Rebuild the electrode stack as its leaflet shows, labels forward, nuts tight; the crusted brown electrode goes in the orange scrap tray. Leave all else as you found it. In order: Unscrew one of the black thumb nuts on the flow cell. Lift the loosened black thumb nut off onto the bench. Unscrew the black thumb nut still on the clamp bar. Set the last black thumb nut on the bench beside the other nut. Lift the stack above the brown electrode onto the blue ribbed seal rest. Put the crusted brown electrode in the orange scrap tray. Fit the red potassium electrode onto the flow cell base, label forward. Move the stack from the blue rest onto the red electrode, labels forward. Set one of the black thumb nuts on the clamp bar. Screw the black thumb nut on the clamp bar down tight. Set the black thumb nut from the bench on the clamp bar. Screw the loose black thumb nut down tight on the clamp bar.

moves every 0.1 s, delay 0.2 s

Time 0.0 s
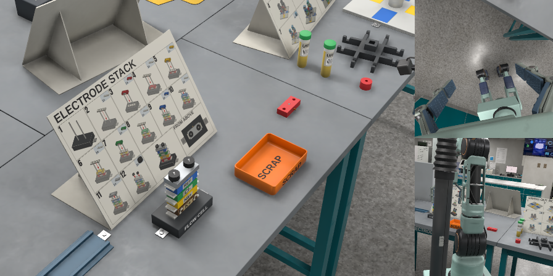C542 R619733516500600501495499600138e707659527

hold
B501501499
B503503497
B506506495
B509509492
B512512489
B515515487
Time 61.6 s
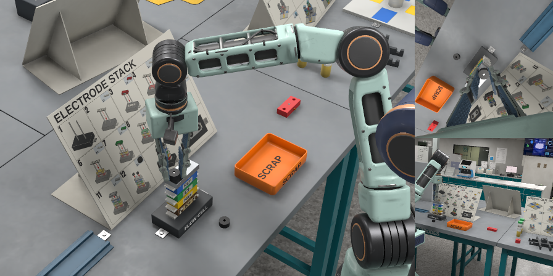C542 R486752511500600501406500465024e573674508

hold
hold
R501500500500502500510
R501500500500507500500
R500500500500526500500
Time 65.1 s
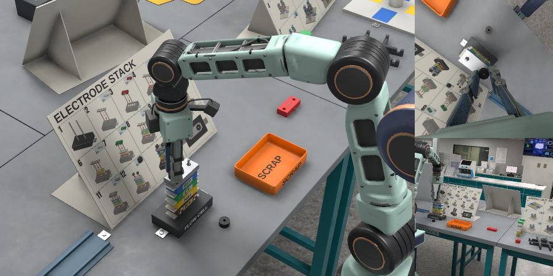C542 R486753511500600501541500409025e566664479

R500500500499445500500
R500500500500445500500
R500500500500446500500e503501508
R500500500500445499500
R500500500500445499500
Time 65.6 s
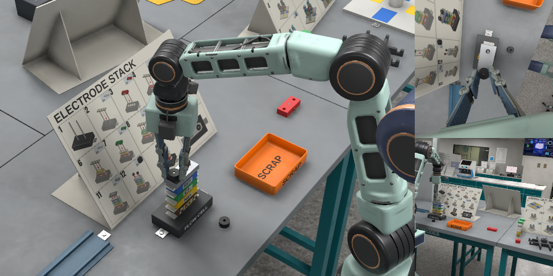C542 R486753511500600501599500490025e567664481

R500500500500445499500
R501500500500445499500
R501500500500445499500e503503511
R501500500500446499500
R501500500500445499500
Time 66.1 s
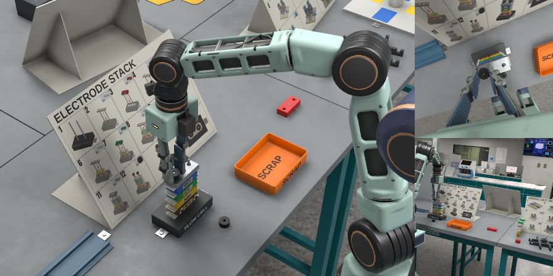C542 R486752511500600500551500586025e569665487

R500500500500444499500
R501500500500444500500e503504514
R501500500500445500500
R501500500500446500500
R501500500500446499500
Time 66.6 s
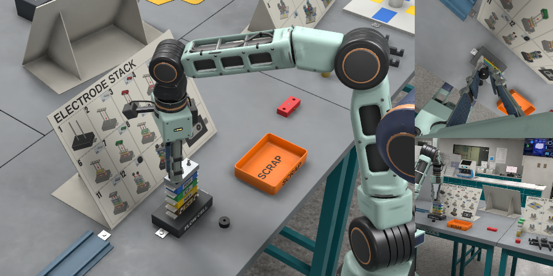C542 R486752511500600501460499592025e570666492

R501499500500445499500e503510521
R501499500499445499500
R501498500499446499500
R501498500499445499500
R501497500499444499500
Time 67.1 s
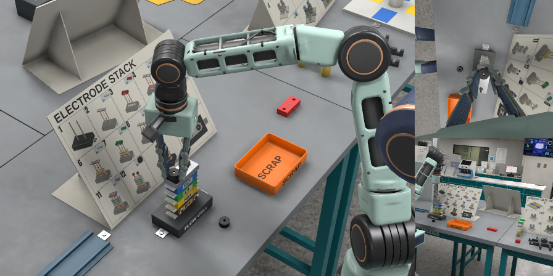C542 R486752511500600501401500513025e572671501

R501496500500449499500
R500498500500469500500
R500500500500489500500
hold
R500501500500500500500
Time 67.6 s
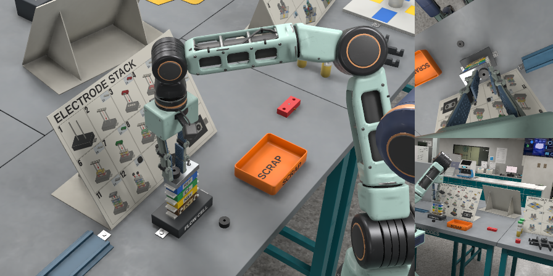C542 R486751511500600501428501430025e573677511

R500499500e500502503
R500494500
R501489500500501500500
R503485498500506500500
R506484495500513500500
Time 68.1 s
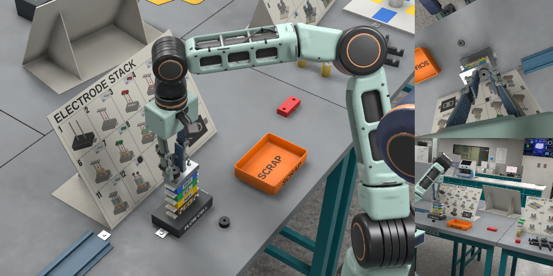C542 R486750511500600501429501429025e573677512

R510489491500523500500
R514495489500533500500
R517499487500539500500
R518500485500541500500
R517501485500542500500
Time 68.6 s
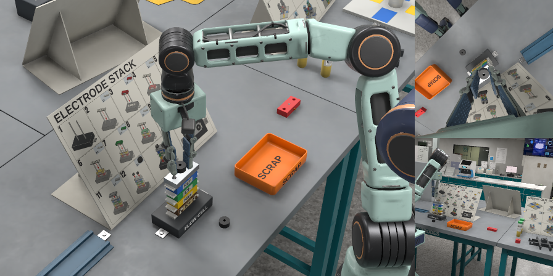C542 R491744507500600501407500464025e580668499

R516503487500542499500
R515507488500543499500e505487458
R514510489500542500500e502489454
R512515491500542500500e496492451
R510520493500542500500
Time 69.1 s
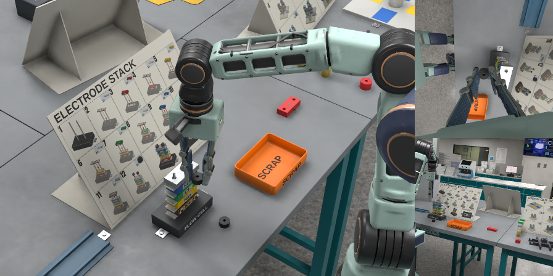C542 R499746500501600501406500535025e583661480

R507524495500542500500e493499473
R505528496501542500500e501500508
R503533499500542500500e504502531
R501537499500542501500e500504537
R500539501500542501500e494505532
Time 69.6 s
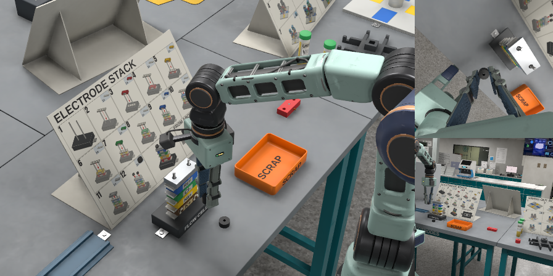C542 R504759496501600501468500595025e581659469

R499540501501543501500e489506526
R499537500501540500500
R500533500501535500500
R500525500500526501500
R500517500500515501500
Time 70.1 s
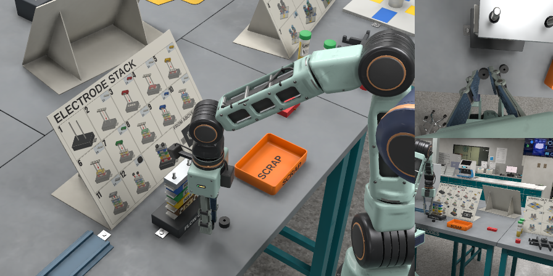C542 R504779496501600500537499593025e577662482

R501511500500507501500
R500508500500502500519
R500505500
hold
hold
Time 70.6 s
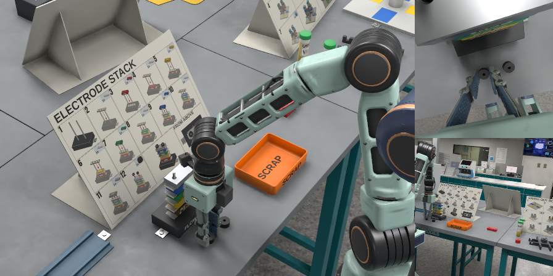C542 R505788496501600500560500580028e573664487

hold
hold
R500494500
R500487500500500500540
R501476501500500500540
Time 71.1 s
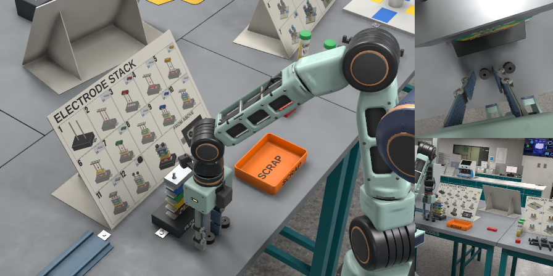C542 R504788496501600500560500580044e573664486

R502465502500500500540
R503453503500500500540
R502447504500500500540
R498446508500500500532
R493449513
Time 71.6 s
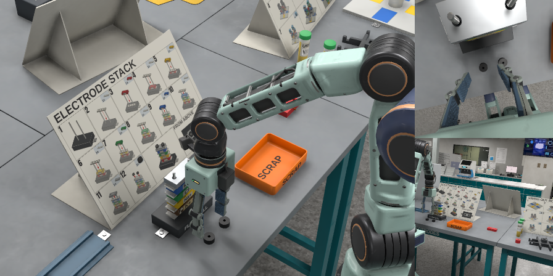C542 R505773497500600500560500580076e579660474

R484461522
R476474529e492508554
R472487532
R473495530
R480501521
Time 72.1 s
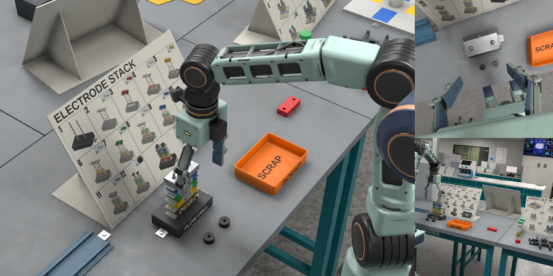C542 R499749506500600500560500580108e579660475

R487502513
R494501506
hold
hold
hold
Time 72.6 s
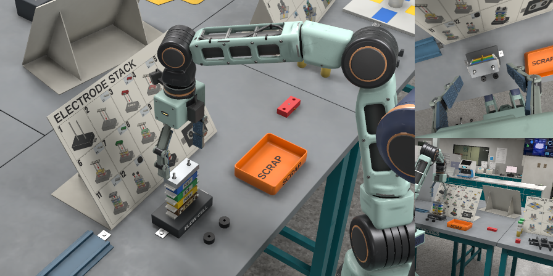C542 R490748516501600500561500580108e573666491

R500506500
R500513500500499500500
R500524500
R500534500
R500542500
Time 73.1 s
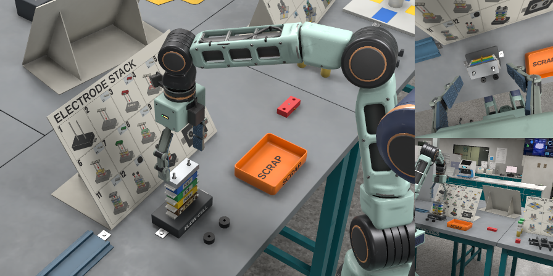C542 R490751516500600500560499580108e573666492

R500543501e493508516
R500538500e493508515
R500529500e494507511
R500520500
R500512501
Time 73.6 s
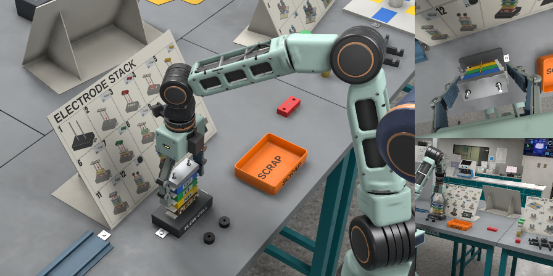C542 R490772516501600500560500580108e569670499

R500505500
hold
hold
R500500500500500500472
hold
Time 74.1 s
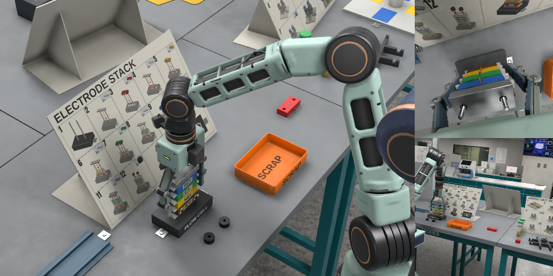C542 R490778516500600500560500580108e568671501

hold
hold
hold
hold
hold
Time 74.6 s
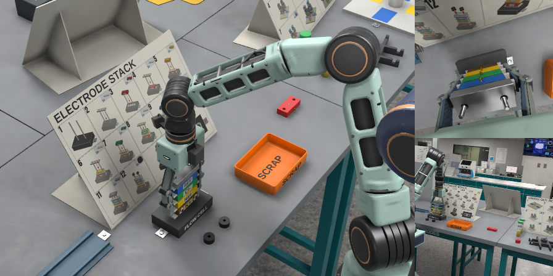C542 R490778516500600500560500580091e568671501

hold
R500496500
R500491500
R500481500
R500473500
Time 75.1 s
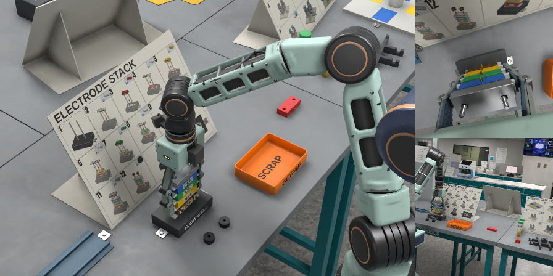C542 R490778516500600500560500580091e568671501

R500467500
R500462501
R501461500
R500462500e505495491
R499465499e503497495
